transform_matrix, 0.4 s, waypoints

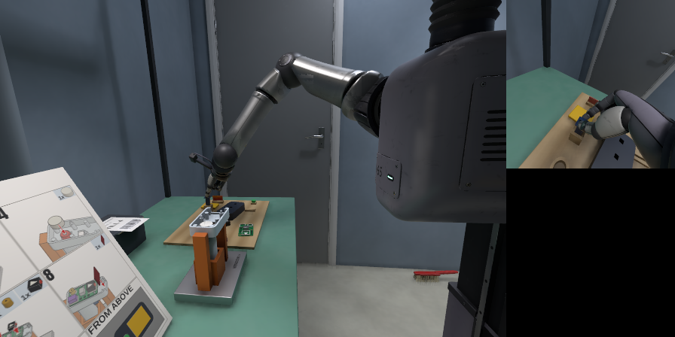R 537 -400 77, 50 -2 -86, -3 -100 0, 0, tips 13 31 105, 14 46 106, 5 37 56, -8 35 49. Base. Camera 260 361 329, 15 -97 -21, -99 -15 -4
matrix: 0.864 -0.031 0.503 0.537 -0.027 -1.000 -0.015 -0.400 0.503 -0.001 -0.864 0.077; gripper: 0.000; thumb: 0.013 0.031 0.105; index: 0.014 0.046 0.106; middle: 0.005 0.037 0.056; ring: -0.008 0.035 0.049
base: 0.000 0.000 0.000

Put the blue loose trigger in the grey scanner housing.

matrix: 0.864 -0.030 0.502 0.524 -0.026 -1.000 -0.016 -0.366 0.502 0.001 -0.865 0.151; thumb: 0.013 0.037 0.103; index: 0.015 0.041 0.104
